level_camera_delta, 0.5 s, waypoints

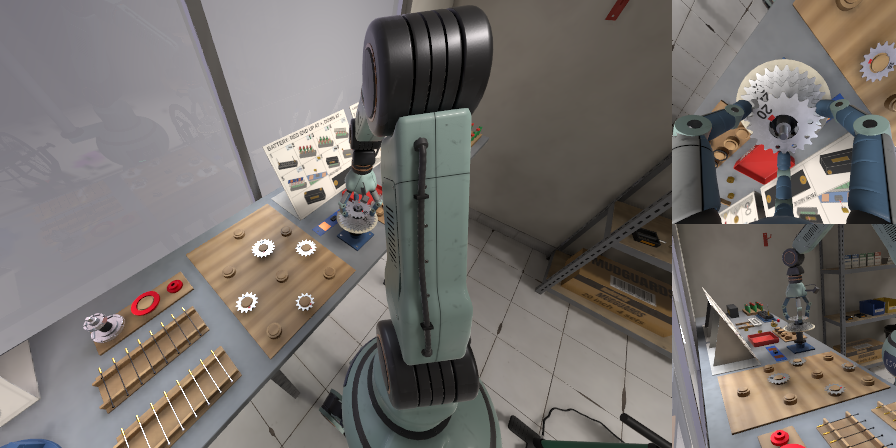R 72 530 548, 0 100 0, -89 0 45, 81, tips 0 -49 147, 42 23 146, -42 24 146. Base. Camera 673, 0 74 67, 100 0 0

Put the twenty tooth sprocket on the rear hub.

R500502499500501500485t500503499i496499500m504497500
